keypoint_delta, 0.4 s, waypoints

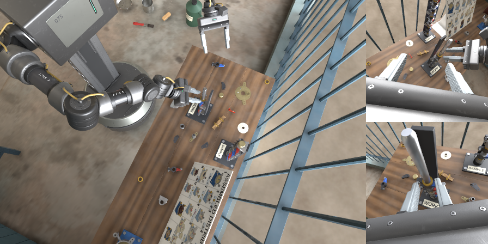R 62 1039 390, 76 64 4, 6 0 -100, 32. L 132 884 540, 19 64 -74, -97 0 -25, 80. Base. Camera 2016, 0 97 25, 100 0 0

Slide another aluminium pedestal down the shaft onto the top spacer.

R467529460504501495495501477 L499500500500499499500499499 B500500500
